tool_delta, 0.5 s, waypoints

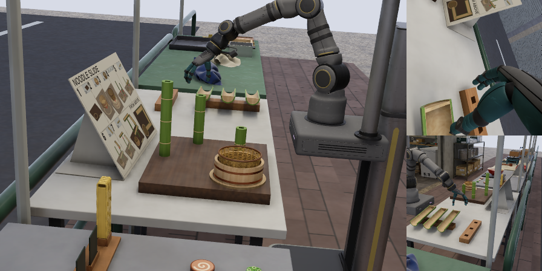R 10 447 1985, -9 98 16, -87 0 -49, 73, tips 13 -4 105, 18 82 105, 3 82 105. Base. Camera 582, 2 32 95, 100 -6 0

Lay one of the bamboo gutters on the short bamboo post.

R427422537506520566501t501501500i500500500m500500500 B500499500
